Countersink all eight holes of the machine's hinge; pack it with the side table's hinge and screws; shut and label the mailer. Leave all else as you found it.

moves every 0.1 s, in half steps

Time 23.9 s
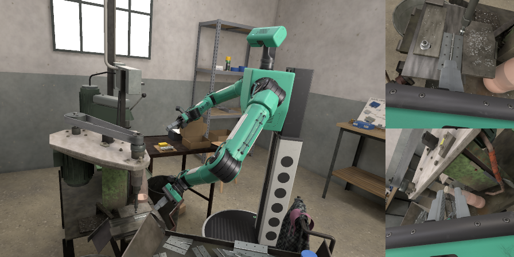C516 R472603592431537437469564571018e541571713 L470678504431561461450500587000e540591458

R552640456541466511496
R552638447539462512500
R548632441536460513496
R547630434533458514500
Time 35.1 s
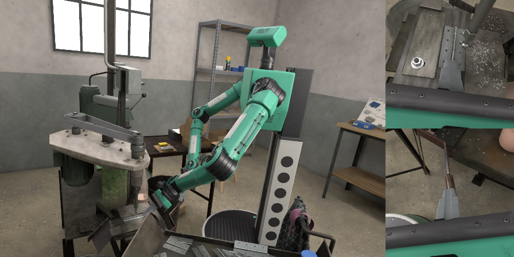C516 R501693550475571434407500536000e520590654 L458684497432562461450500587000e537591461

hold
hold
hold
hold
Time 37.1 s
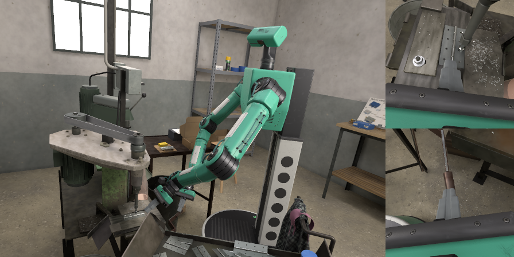C516 R500709549474570433407500536000e535605648 L460678498432562461450500587000e538589458

R504528497
R503528499
hold
hold
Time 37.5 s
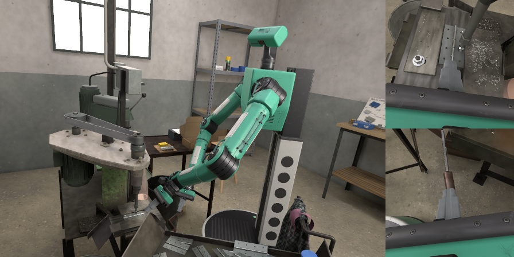C516 R500709549474569433407500536000e536606648 L460678498432562461450500587000e537589458

hold
hold
hold
hold
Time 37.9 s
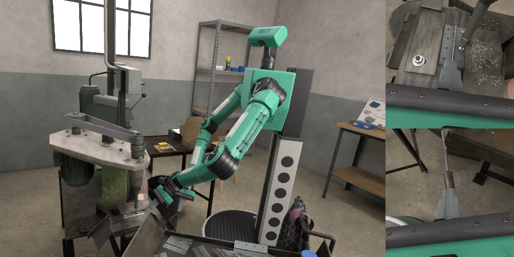C516 R500709549474569433407500536000e536606648 L460678498432562461450500587000e537589458

L499500497
hold
hold
hold
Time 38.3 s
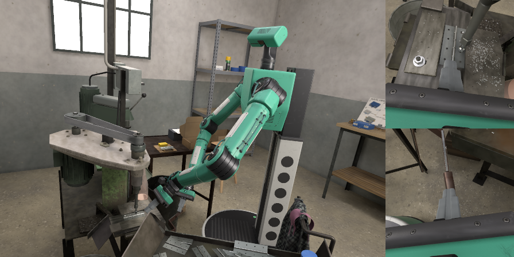C516 R500709549474569433407500536000e536606648 L460678498432562461450500587000e538589458

R503516499
R504504502
R503482504 L498504499
R503460508 L500508500
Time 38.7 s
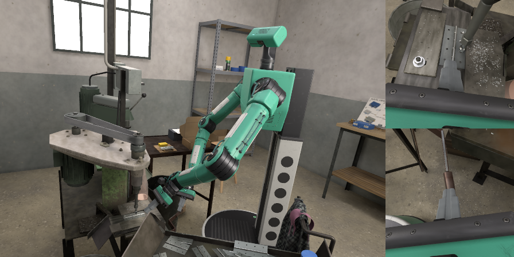C516 R500708549474570434407500536000e532603649 L459679498432562461450500587000e538589458

R504442506 L502514501
R502440505e458454522 L501518503
R502450501 L499518502
R500462500 L498516499
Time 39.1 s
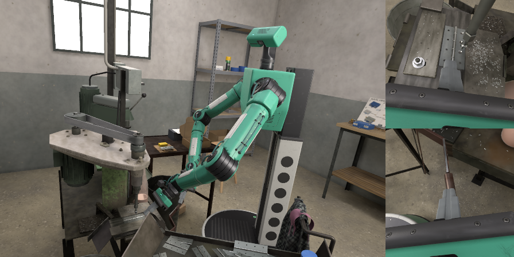C516 R501696550474571434407500536000e523593654 L459682498432562461450500587000e538591460

R500480500 L487508494
L479500488
R504496500 L475496488
L479498488
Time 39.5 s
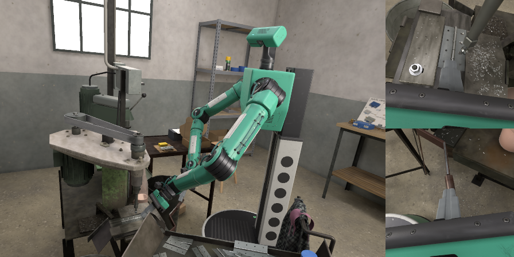C516 R501693550475571434407500536000e521590655 L456684496432562461450500587000e537591461

L486498493
L492500494
hold
hold
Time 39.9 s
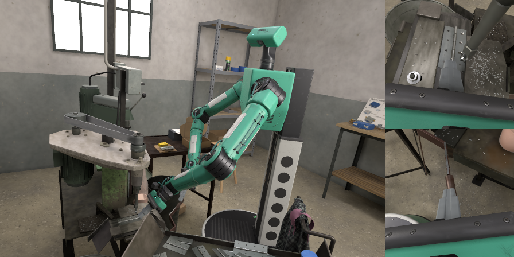C516 R501693550475571434407500536000e521590655 L453684494432562461450500587000e536591461

hold
hold
R501518503 L504488502
R501538503 L507476503
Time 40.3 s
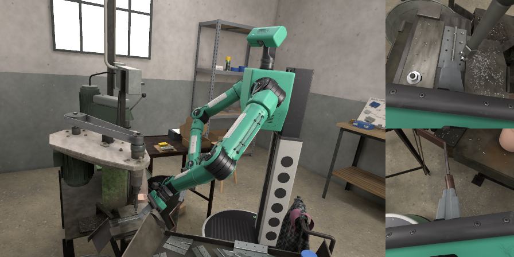C516 R501693550475571434407500536000e522591654 L453684494432562461450500587000e536590461

R503552499 L506470505
R501558498 L506474505
R501556498 L503484504
R502548496
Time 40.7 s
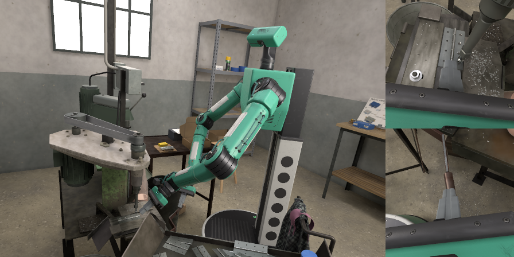C516 R500704550475570433407500536000e530600651 L454678495432562461450500587000e536588458

R502536496
R503530499
R502528496
R504528497
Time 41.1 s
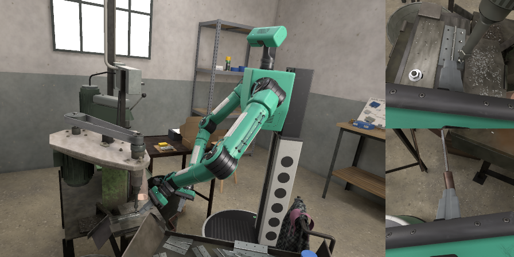C516 R500709549474570433407500536000e534605648 L454678495432562461450500587000e536588458

R504526497
R504528497
hold
hold
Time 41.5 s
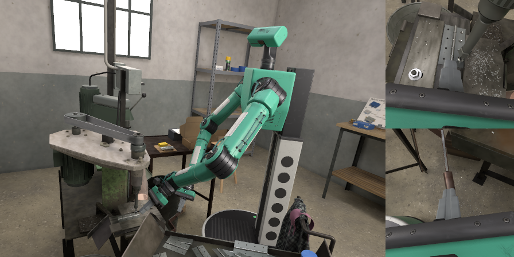C516 R500710549474569433407500536000e536606648 L454678495432562461450500587000e536588459

hold
hold
hold
R503516499
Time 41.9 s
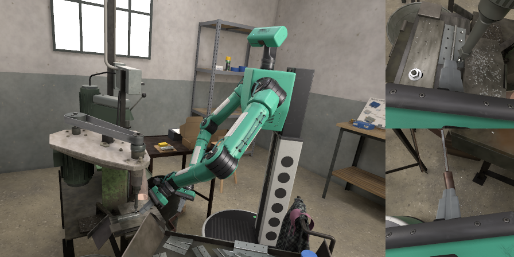C516 R500710549474569433407500536000e536606648 L454678495432562461450500587000e536588459

R504502502
R503482504 L494498495
R504460506 L489498490
R504444506 L487510490
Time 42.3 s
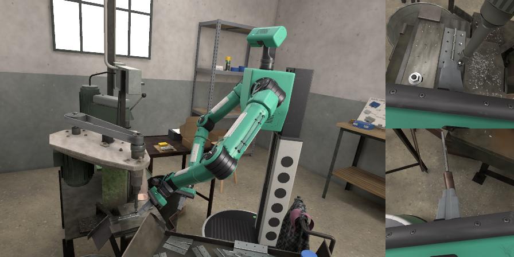C516 R500706549474570434407500536000e530600651 L453679494432562461450500587000e536588458

R503440504 L486524491
R502448501 L493526497
R500460500 L497520501
R500480500 L506510505
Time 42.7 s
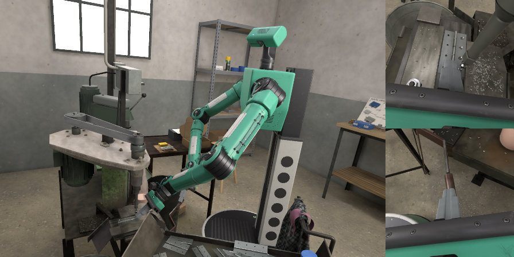C516 R501694550475571434407500536000e521590654 L451683492432562461450500587000e536590461

R501492498 L516506508
L526506515e499502502
L535506519
L544506523
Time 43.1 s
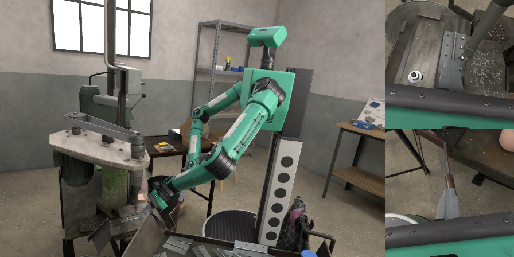C516 R501693550475571434407500536000e520590654 L454683494431561461450499587000e536590461

L552506529
L558506532
L560506533
L560504533
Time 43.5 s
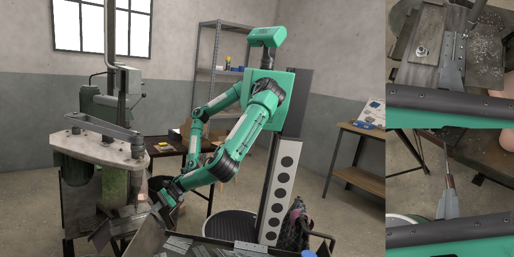C516 R501693550475571434407500536000e520590654 L465683501431561461450499587000e539593460

L558504532
L554502530
L550502526
L539502521
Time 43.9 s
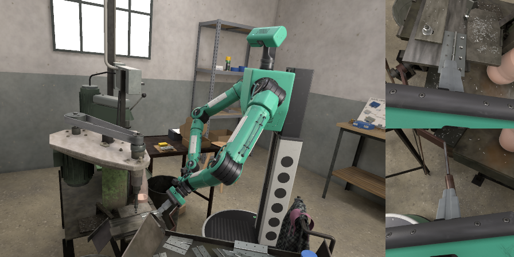C516 R501693550475571434407500536000e520590654 L476683507431561461450499587000e543595460

L528498516
L517488510
L509478504501498498510
L502482501505492494509
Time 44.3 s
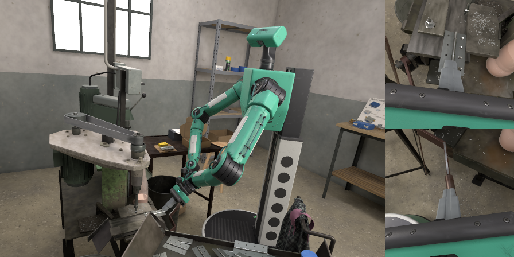C516 R501693550475571434407500536000e520590654 L480681509432562461450500587001e544595460

R502498501 L500490500511484485523
L502494501520474476500e486486496
L504494502528466469534
L502494501534456465500
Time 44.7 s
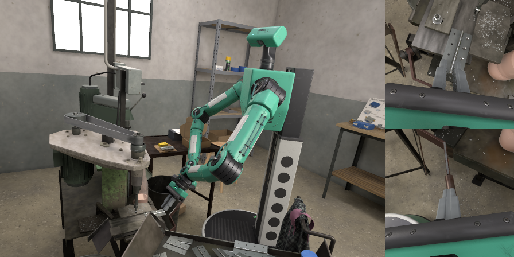C516 R501693550475571434407500536000e520590654 L480680509450577460435497576022e542593458

L502494501538446467540
L498498499539436474500
L495504497536430484515
L490506498534426490500
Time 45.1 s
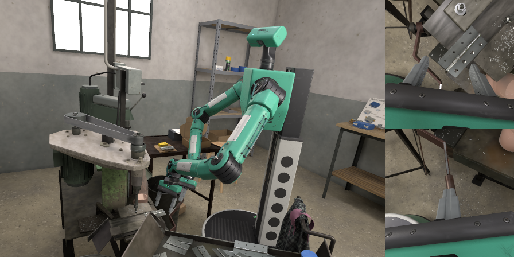C516 R501693550475571434407500536000e520590654 L479680509481593469408494539078e542593458

L488506497531426495516
L488508497530426497500
L487508498530426497511
L487506498528434498500
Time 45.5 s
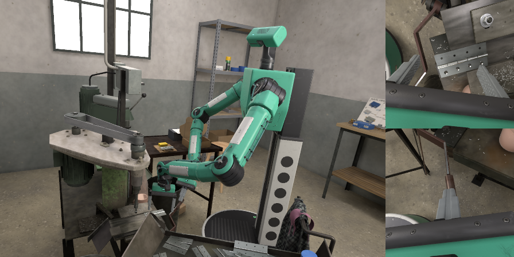C516 R501693550475571434407500536000e520590654 L477682508495599484401494491103e545596460

L489504499523444498505
L492502498516458499500
L494500499512468499500
L497500501507484499500
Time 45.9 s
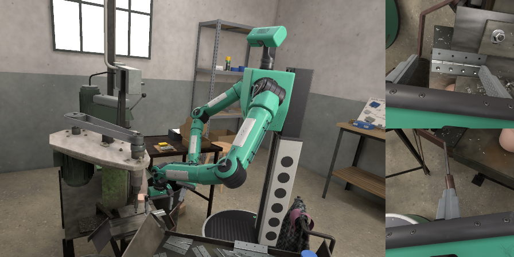C516 R501693550475571434407500536000e520590654 L474683507500600499412500452110e547598460

hold
hold
L502498501499500502500
hold
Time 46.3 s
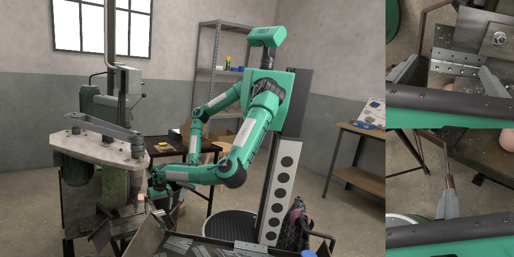C516 R501693550475571434407500536000e520590654 L474683507500600500413500450110e548598460

hold
hold
hold
L503496504
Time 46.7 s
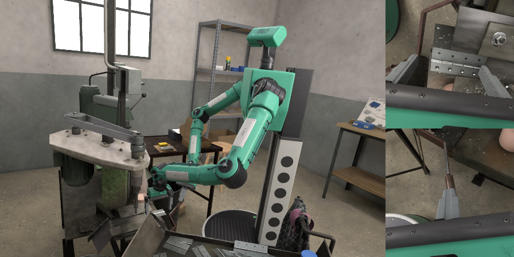C516 R501693550475571434407500536000e520590654 L474683507500600500413500450110e548598460

hold
hold
hold
hold
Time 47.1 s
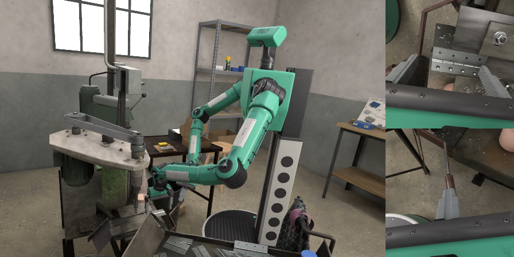C516 R501693550475571434407500536000e520590654 L474683508500600500413500450110e548598460

L489500495
L478502490
L481506493
L490510498
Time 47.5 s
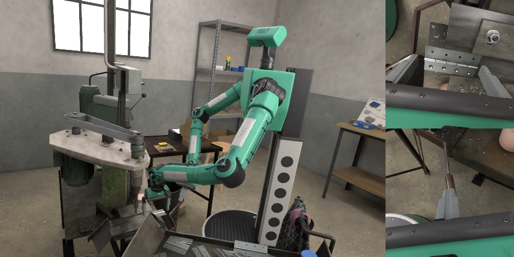C516 R501693550475571434407500536000e520590654 L471684506500600500413500450110e546598461

L496510498
L501510498
L502506501
hold
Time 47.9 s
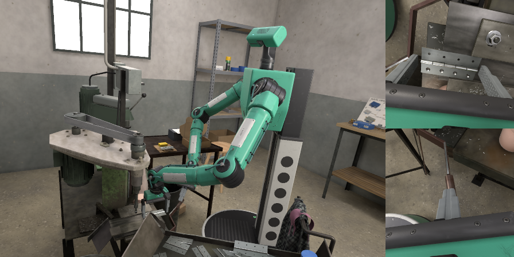C516 R501693550475571434407500536000e520590654 L471687506500600500413500450110e546599462

hold
L502500501500500500484
hold
hold
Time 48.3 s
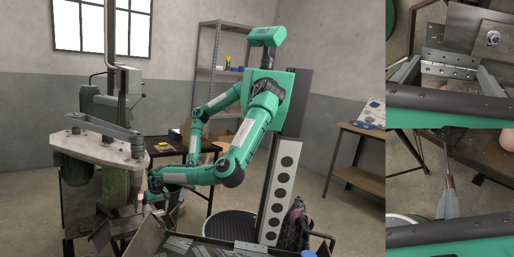C516 R501693550475571434407500536000e520590654 L470687506500600500413500450100e546599462

hold
hold
L504498502500500500493
L504498502500500500504
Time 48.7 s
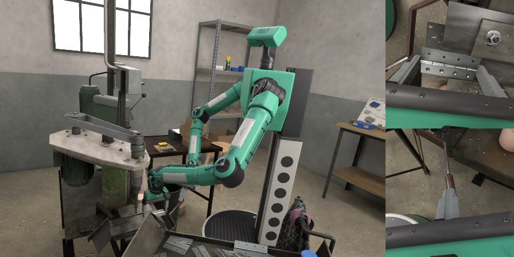C516 R501693550475571434407500536000e520590654 L470687506500600500413500450100e546599462

hold
hold
hold
hold
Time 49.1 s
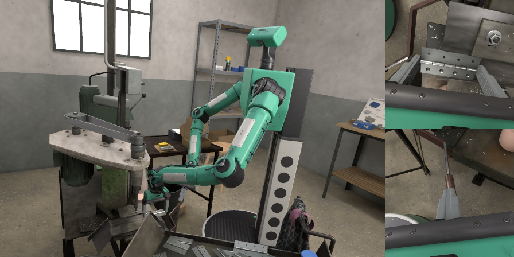C516 R501693550475571434407500536000e520590654 L471687506500600500413500450100e546599462

L506488505501498498500
L515476510501492498500
L533476518500476500500e515498487
L546486524500458500500
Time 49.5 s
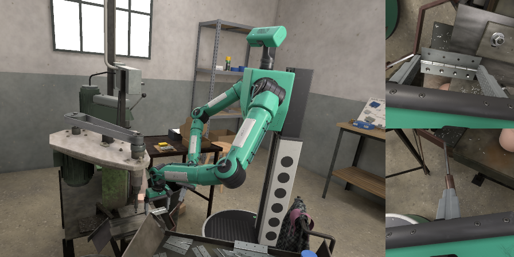C516 R501693550475571434407500536000e520590654 L474684508500600500418500443100e548598460

L538494523500438500500
L520494514498422499500
L510496507499410497500
L507498503501402498500
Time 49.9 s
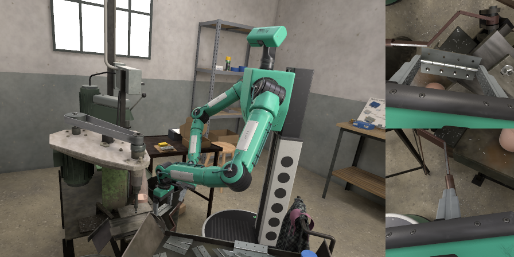C516 R501693550475571434407500536000e521590654 L479683511500600500450500413100e554602462

L505498503500398500500
L505498503498398499500
L504498502499400497500
L502498501500400500500
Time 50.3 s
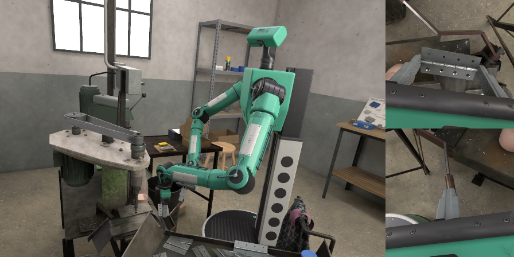C516 R501693550475571434407500536000e521590654 L480683511500600500522500402100e560609468

L501498498500400500500e522528533
L499498497498400499500
L497498496498400499500
L499500497498398499500
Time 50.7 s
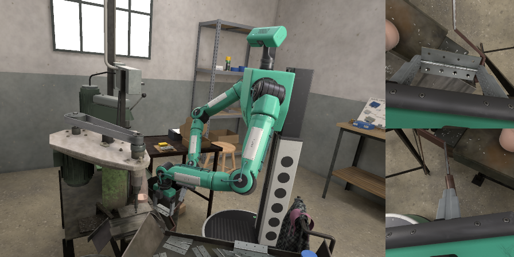C516 R501693550475571434407500536000e520590654 L479683511500600500586500449100e565615476

L498498495500398500500e517526548
L498498495500402500500
L495498496498410499500
L496500498498422499500
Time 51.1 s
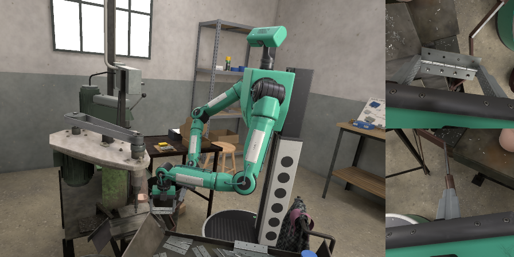C516 R501693550475571434407500536000e520590654 L479683510500600501598500518100e569620486

L499498497498440499500e503512535
L501498498500458500500
L500496500500476500500
L500498500
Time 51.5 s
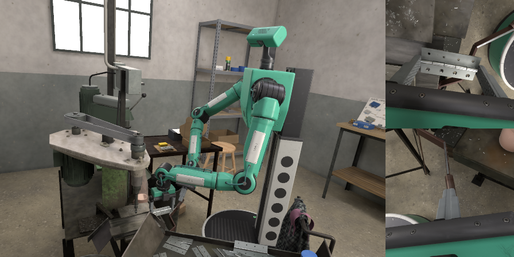C516 R501693550475571434407500536000e520590654 L478684509500600500587500550100e570622492

hold
hold
hold
L499504502500498500500
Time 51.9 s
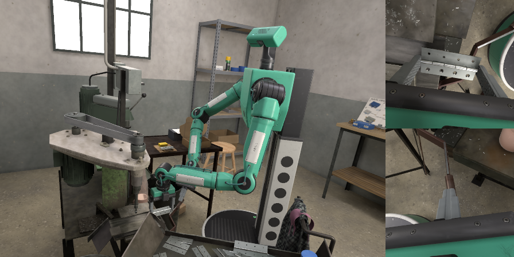C516 R501693550475571434407500536000e520590654 L478684509500600500587500550100e570622492

L497510501
L498510504500498500500
L498506504
L494502508
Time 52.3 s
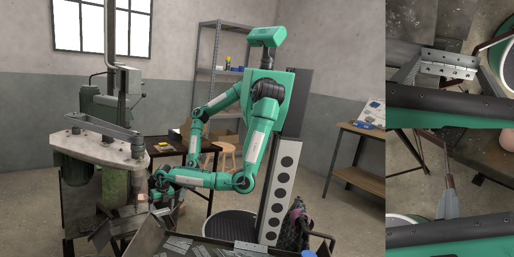C516 R501693550475571434407500536000e520590654 L478686509501600500586499551100e569622493

L489500510
L486498507
L483498499
L478498494
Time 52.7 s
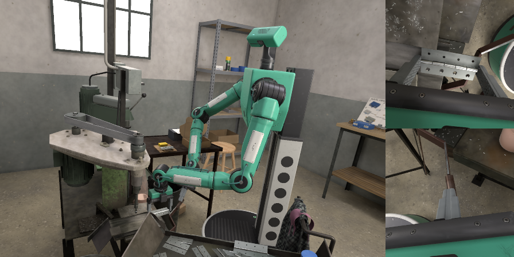C516 R501693550475571434407500536000e520590654 L475686509501600499585499552100e566622494

L477498493
L478498494
L480498495
hold
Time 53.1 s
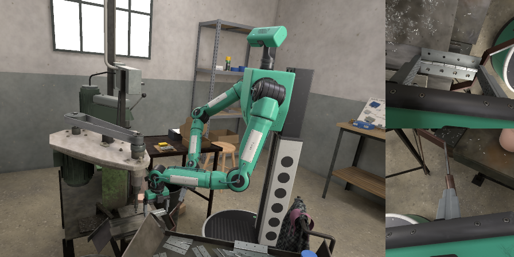C516 R501693550475571434407500536000e520590654 L471686507501600499586500552100e562621494

L494500504502500501510
hold
L498498504502500501500
L502498501
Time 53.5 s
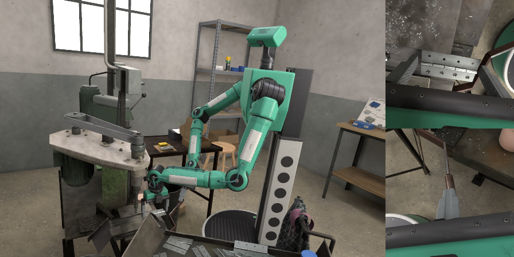C516 R501693550475571434407500536000e520590654 L470687507501600500586500552109e562621494

hold
hold
hold
hold
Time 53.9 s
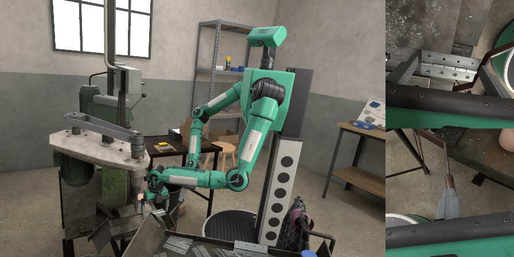C516 R501693550475571434407500536000e520590654 L470687507500600500586500551110e562621494

L503498499
hold
hold
hold
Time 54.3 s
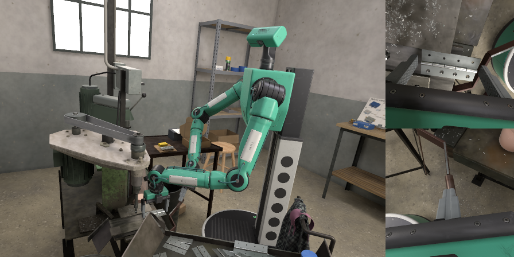C516 R501693550475571434407500536000e520590654 L470687507500600500586500551110e562621494

hold
L504486502500502500500
L506474501500506500500
L520474505499518502500e513498477
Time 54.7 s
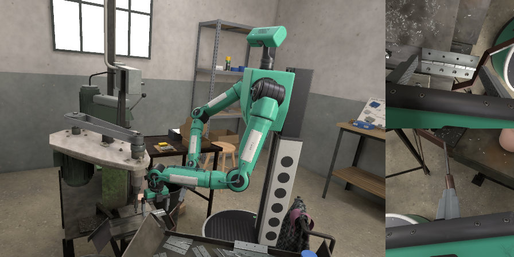C516 R501693550475571434407500536000e520590654 L471684507500600500587500550110e563621493

L533484509499534502492
L539490512500554500500
L536492513500572500480
L528494511500590500500
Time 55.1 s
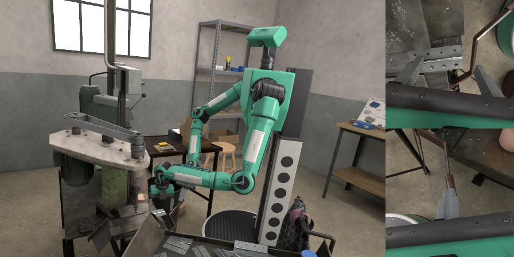C516 R501693550475571434407500536000e520590654 L478682509500600500599500515082e568620485

L518496509502602501481
L510496507502608501500e477468440
L508498506502606501483e474466443
L509498504502608501500
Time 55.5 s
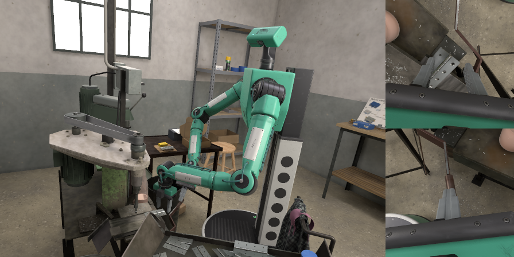C516 R501693550475571434407500536000e520590654 L480682510500600500587500451052e565614473

L508498506501608503487
L506496505499608502500
L506496505499608502488
L505498504500608500500
